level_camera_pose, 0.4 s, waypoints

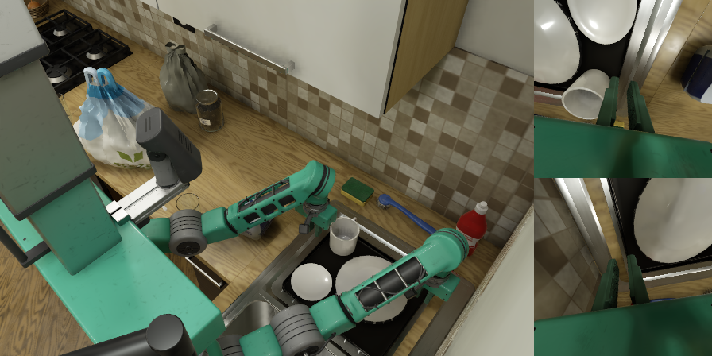R 355 1125 525, 1 100 0, -76 0 65, 16. L 89 1124 734, 1 100 0, -76 1 65, 16. Base. Camera 1236, -3 76 64, 100 4 0
R589781381501600500424500565016 L522781433501600500424501565016 B500500500

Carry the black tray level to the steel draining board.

R589779381500600500424500565016 L522779433500600500424500565016
